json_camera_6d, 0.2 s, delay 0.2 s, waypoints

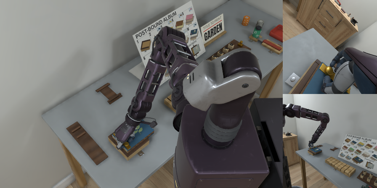R -63 209 1178, 0 64 77, -74 52 -43, 14, tips 13 20 91, 14 58 92, 6 36 62, -8 34 55, -18 33 49. Base. Camera 1895, 0 -64 -77
{"arm": {"position": [-0.063, 0.209, 1.178], "rotation": [0.678, 0.566, -0.469, -0.735, 0.522, -0.432], "gripper": 0.014, "thumb": [0.013, 0.020, 0.091], "index": [0.014, 0.058, 0.092], "middle": [0.006, 0.036, 0.062], "ring": [-0.008, 0.034, 0.055], "little": [-0.018, 0.033, 0.049]}, "base": [0.000, 0.000, 0.000]}

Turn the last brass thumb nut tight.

{"arm": {"position": [-0.063, 0.210, 1.178], "rotation": [0.908, 0.320, -0.272, -0.420, 0.698, -0.580], "gripper": 0.014, "thumb": [0.014, 0.020, 0.091], "index": [0.014, 0.058, 0.092], "middle": [0.006, 0.036, 0.062], "ring": [-0.008, 0.034, 0.055], "little": [-0.018, 0.033, 0.050]}, "base": [0.000, 0.000, 0.001]}
